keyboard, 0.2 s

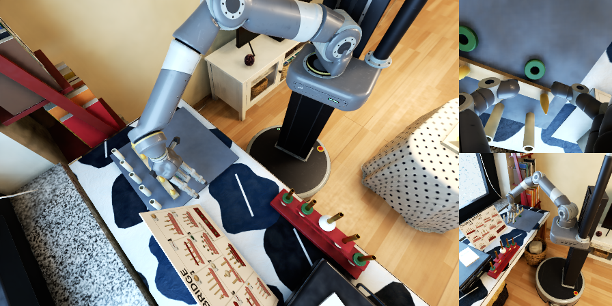R -252 768 334, 0 100 -1, 89 -1 -45, 42, tips 0 -34 158, 30 123 159, 0 31 160, -30 125 157. Base. Camera 831, -4 87 50, 100 4 0

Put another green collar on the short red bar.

> d1 f4 w1
